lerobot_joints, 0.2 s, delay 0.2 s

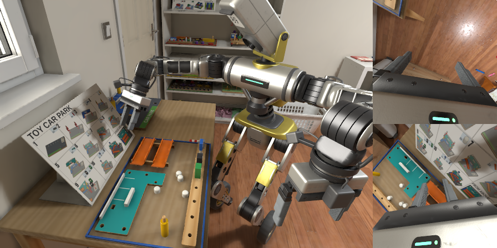R joints 80 60 -69 107 -112 82 44, 527 -277 186, 51 2 -86, 2 -100 0, 38. L joints 109 46 -97 66 99 -101 68, 531 348 240, 0 0 -100, -75 66 0, 110. Torso joints 286. Base. Camera 901 355 613, -64 -57 -51, -67 74 2
{"right_j1.pos": 80.3, "right_j2.pos": 59.8, "right_j3.pos": -68.9, "right_j4.pos": 107.4, "right_j5.pos": -112.1, "right_j6.pos": 81.5, "right_j7.pos": 44.4, "right_grip.pos": 34, "left_j1.pos": 109.0, "left_j2.pos": 46.3, "left_j3.pos": -97.1, "left_j4.pos": 65.7, "left_j5.pos": 99.4, "left_j6.pos": -101.3, "left_j7.pos": 68.5, "left_grip.pos": 100, "t1.pos": 285.6, "forward.pos": 0.0, "left.pos": 0.0, "turn_left.pos": 0.0}

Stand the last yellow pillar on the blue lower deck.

{"right_j1.pos": 78.4, "right_j2.pos": 42.5, "right_j3.pos": -71.9, "right_j4.pos": 100.1, "right_j5.pos": -120.0, "right_j6.pos": 77.3, "right_j7.pos": 44.9, "right_grip.pos": 34, "left_j1.pos": 109.0, "left_j2.pos": 46.3, "left_j3.pos": -97.1, "left_j4.pos": 65.7, "left_j5.pos": 99.4, "left_j6.pos": -101.3, "left_j7.pos": 68.5, "left_grip.pos": 100, "t1.pos": 285.8, "forward.pos": 0.0, "left.pos": 0.0, "turn_left.pos": 0.0}
